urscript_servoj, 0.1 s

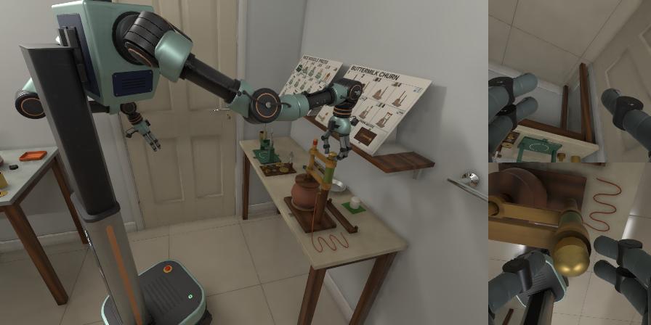R joints 47 32 50 22 -100 88, 581 -529 358, 0 0 -100, -32 -95 0, 41, tips 0 -29 145, 12 28 146, -12 28 146. L joints -51 10 136 6 -63 -87, 242 248 229, 37 -4 -93, 9 100 -1, 54, tips 0 36 146, 12 -35 146, -12 -35 147. Torso joints 938. Base. Camera -237 -863 758, 63 61 -48, 71 -71 3
servoj([0.8120, 0.5620, 0.8746, 0.3842, -1.7520, 1.5424]) # right
rq_move(173) # right
set_thumb([0.000, -0.029, 0.145]) # right
set_index([0.012, 0.028, 0.146]) # right
set_middle([-0.012, 0.028, 0.146]) # right
servoj([-0.8857, 0.1794, 2.3741, 0.1033, -1.0984, -1.5258]) # left
rq_move(146) # left
set_thumb([0.000, 0.036, 0.146]) # left
set_index([0.012, -0.035, 0.146]) # left
set_middle([-0.012, -0.035, 0.147]) # left
set_torso([0.938])
set_base([0.000, 0.000, 0.0000])

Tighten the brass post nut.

servoj([0.8074, 0.5638, 0.8828, 0.3882, -1.7560, 1.4489]) # right
set_middle([-0.012, 0.029, 0.146]) # right
servoj([-0.8875, 0.1789, 2.3749, 0.1028, -1.0971, -1.5261]) # left
set_base([0.000, 0.000, -0.0002])
